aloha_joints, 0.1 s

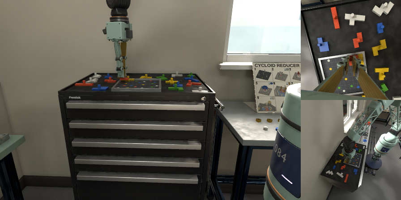R joints 42 44 95 0 41 -24, 649 -550 60, 0 0 -100, -29 -96 0, 11. Torso joints 217. Base. Camera 454 425 232, 5 -95 -31, -100 -5 0
[0.726, 0.768, 1.653, -0.002, 0.720, -0.428, 0.06, 0.217, 0.000, 0.000, 0.000]

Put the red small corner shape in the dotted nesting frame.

[0.726, 0.771, 1.657, -0.003, 0.711, -0.428, 0.00, 0.217, 0.000, 0.000, 0.000]
